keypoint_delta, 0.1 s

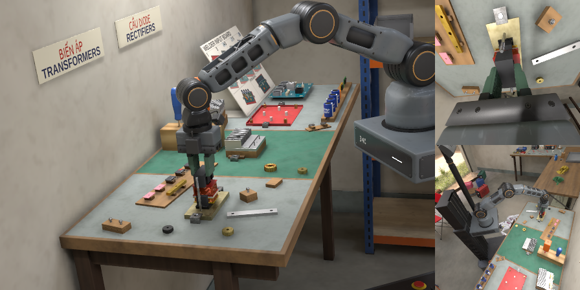R -93 541 1363, 0 100 1, 95 0 -32, 27. Base. Camera 644, -4 33 94, 99 10 0

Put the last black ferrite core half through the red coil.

R500504500509499497492499503 B500500500
